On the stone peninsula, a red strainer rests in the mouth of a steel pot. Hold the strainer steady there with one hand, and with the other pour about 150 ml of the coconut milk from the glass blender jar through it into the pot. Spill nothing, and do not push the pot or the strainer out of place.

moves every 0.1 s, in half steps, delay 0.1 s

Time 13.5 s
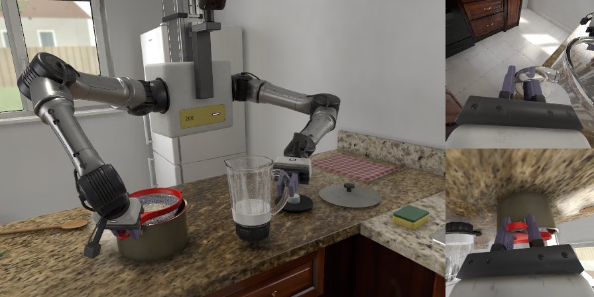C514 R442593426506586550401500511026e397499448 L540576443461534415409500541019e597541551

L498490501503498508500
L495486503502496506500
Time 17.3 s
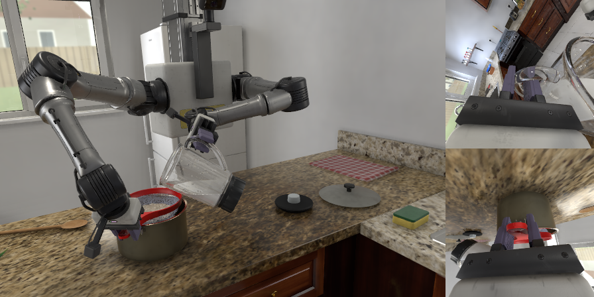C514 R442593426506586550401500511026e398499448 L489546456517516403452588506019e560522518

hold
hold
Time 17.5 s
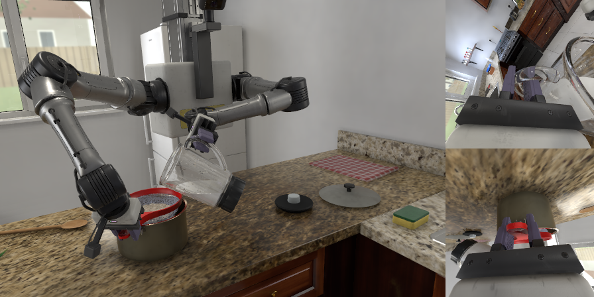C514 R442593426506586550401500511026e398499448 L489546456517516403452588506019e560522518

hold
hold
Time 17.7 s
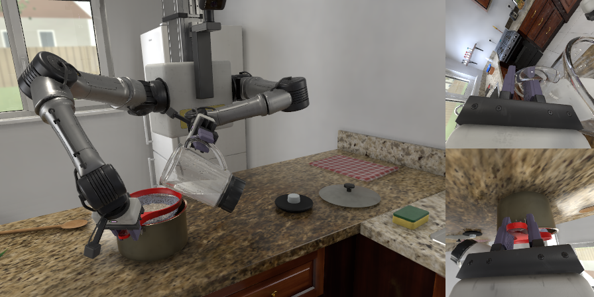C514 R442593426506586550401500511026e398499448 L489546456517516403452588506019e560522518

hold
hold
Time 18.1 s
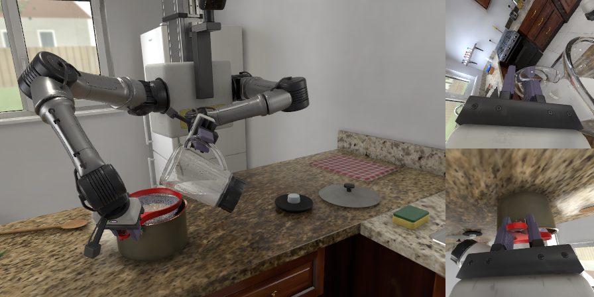C514 R442593426506586550401500511026e398499448 L489546456517516403452588506019e560522518

hold
hold
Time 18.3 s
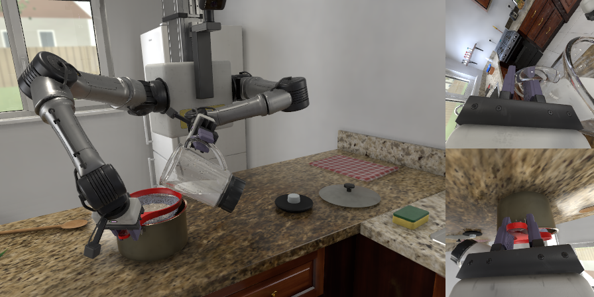C514 R442593426506586550401500511026e398499448 L489546456517516403452588506019e560522518

hold
hold
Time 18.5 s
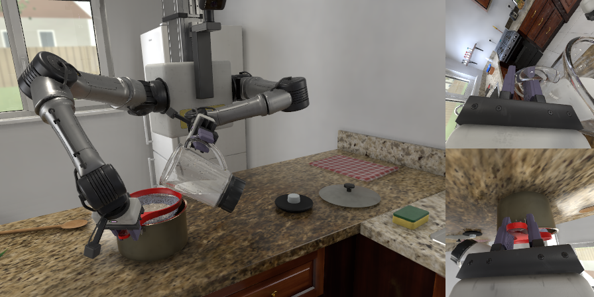C514 R442593426506586550401500511026e398499448 L489546456517516403452588506019e560522518

hold
hold
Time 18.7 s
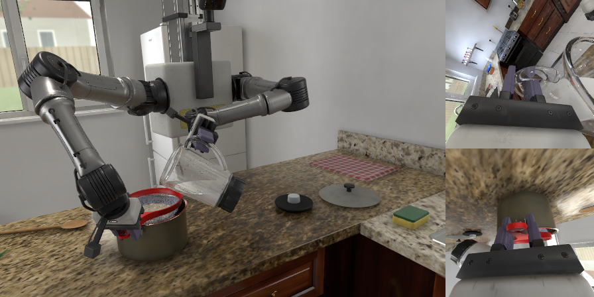C514 R442593426506586550401500511026e398499448 L489546456517516403452588506019e560522518

hold
hold
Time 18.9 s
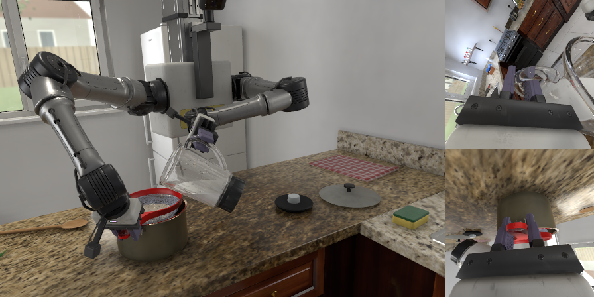C514 R442593426506586550401500511026e398499448 L489546456517516403452588506019e560522518

hold
hold
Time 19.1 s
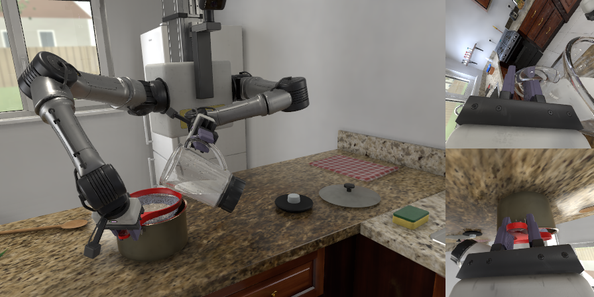C514 R442593426506586550401500511026e398499448 L489546456517516403452588506019e560522518

hold
hold
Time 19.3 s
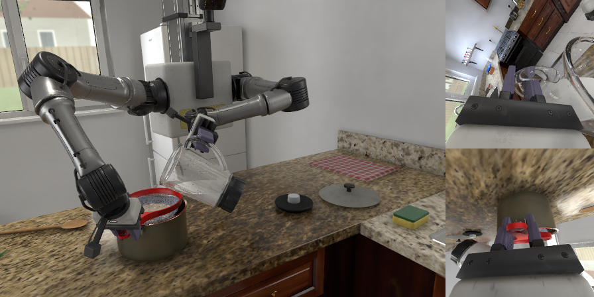C514 R442593426506586550401500511026e398499448 L489546456517516403452588506019e560522518

hold
hold
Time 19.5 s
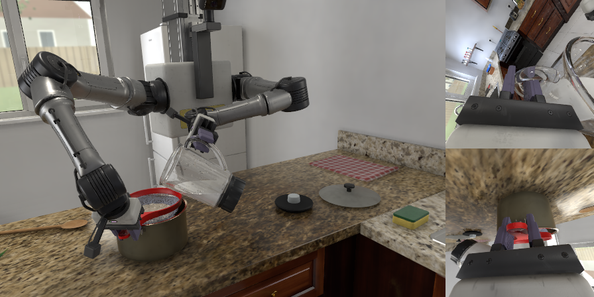C514 R442593426506586550401500511026e398499448 L489546456517516403452588506019e560522518

hold
hold
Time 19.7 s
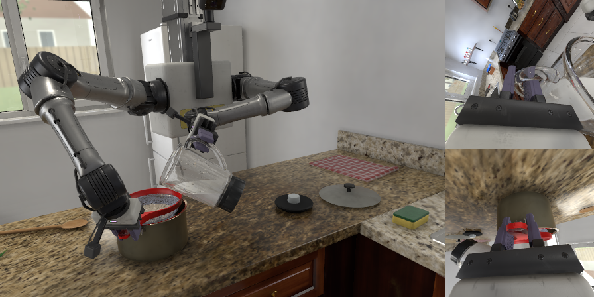C514 R442593426506586550401500511026e398499448 L489546456517516403452588506019e560522518

hold
L497492499500500496500
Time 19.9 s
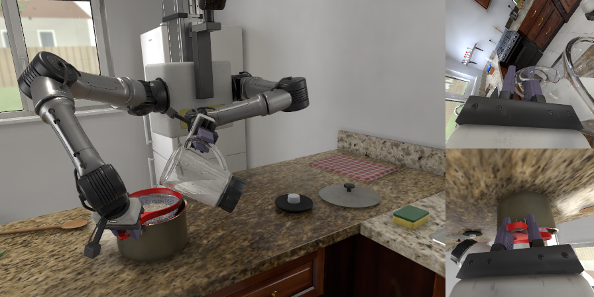C514 R442593426506586550401500511026e398499448 L489546456517516403452588506019e560522518

hold
L493490500498500494500
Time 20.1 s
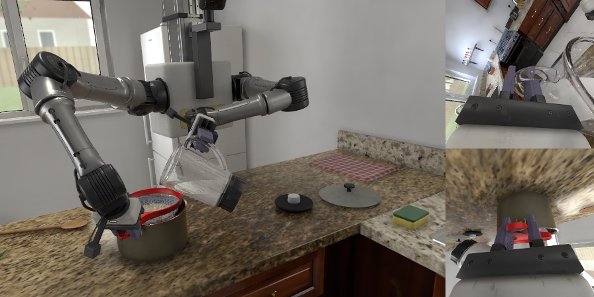C514 R442593426506586550401500511026e398499448 L489546456517516403453588507019e559522518

L491490501498500489500
L487490501497500488500
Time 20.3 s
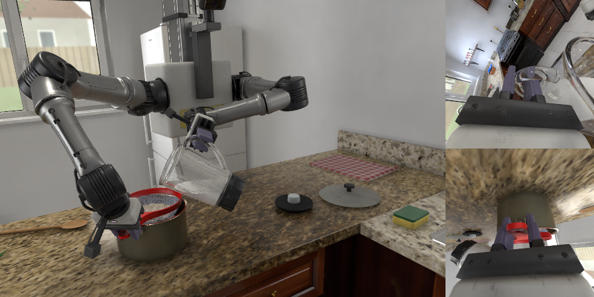C514 R442593426506586550401500511026e398499448 L488546456517515403455589506019e559522518

L487490501498500489500
L487488501498500489500
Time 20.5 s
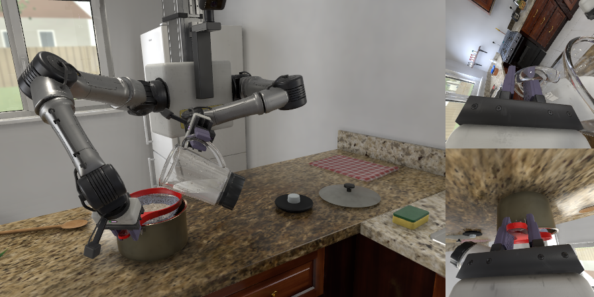C514 R442593426506586550401500511026e398499448 L487545456518514403458591506019e557521517

L488488500497500488500
L490490499498500489500
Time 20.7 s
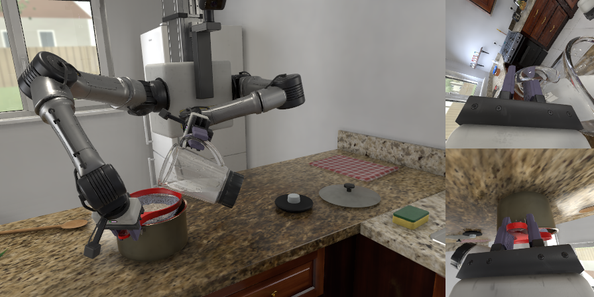C514 R442593426506586550401500511026e398499448 L485544456518513403461592505019e555520516

L493490500499500491500
L496490500
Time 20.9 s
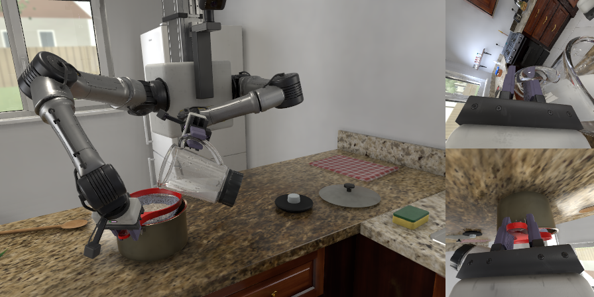C514 R442593426506586550401500511026e398499448 L484544456519513403464593505019e554519516

L496492500497502492500
L494492499
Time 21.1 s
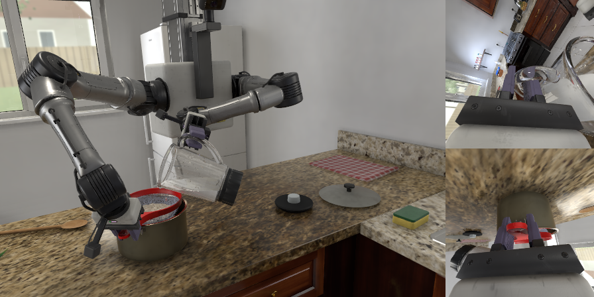C514 R442593426506586550401500511026e398499448 L484544457519512403465593505019e553518515

L494492499498500494500
L497490499498498494500
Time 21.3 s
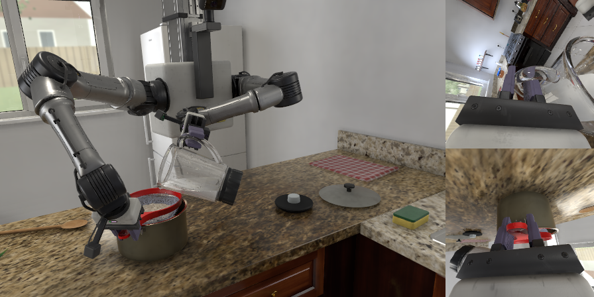C514 R442593426506586550401500511026e398499448 L483543457518512402466594505019e553518515

L497492499497500492500
L497492499497500492500
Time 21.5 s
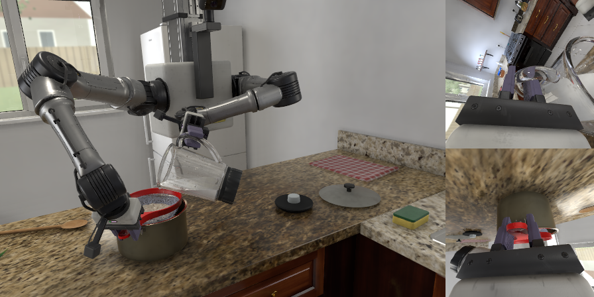C514 R442593426506586550401500511026e398499448 L483543457519511403468594504019e552518515

L494492499498500494500
L496490500500500493500
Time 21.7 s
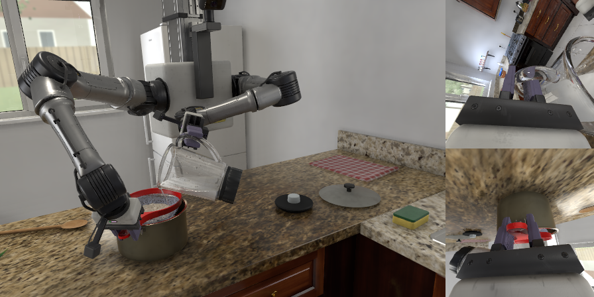C514 R442593426506586550401500511026e398499448 L482543457519510402469595504019e552517515

L496492500
L497492499497500492500
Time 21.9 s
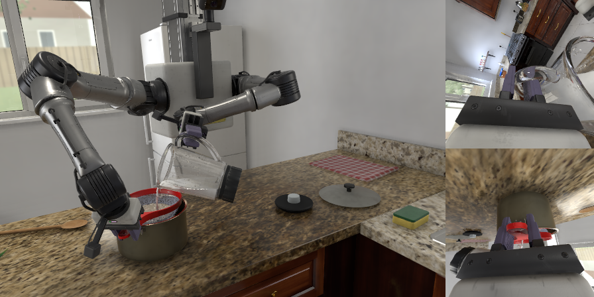C514 R442593426506586550401500511026e398499448 L482542457519511402470595504019e551517515

L494492499
L494492499497500492500
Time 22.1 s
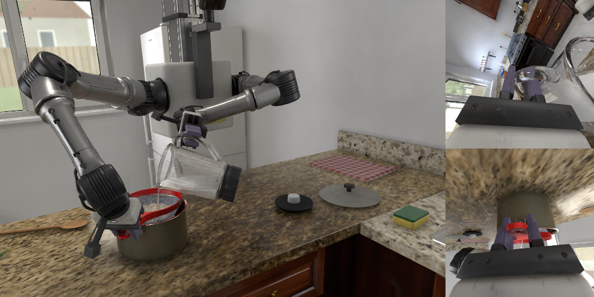C514 R442593426506586550401500511026e398499448 L482542457519510402471596504019e551516515

L496492500
L497492499500500493500
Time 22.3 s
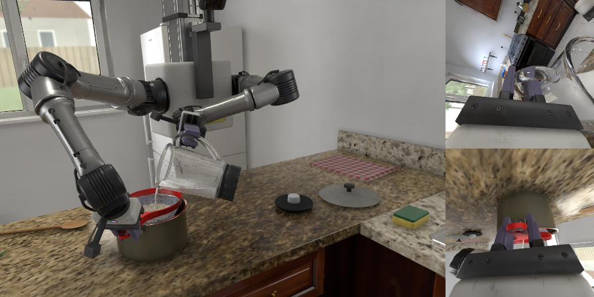C514 R442593426506586550401500511026e398499448 L481542457519509402472596503019e550516514

L497492499500500493500
L494492499497500492500
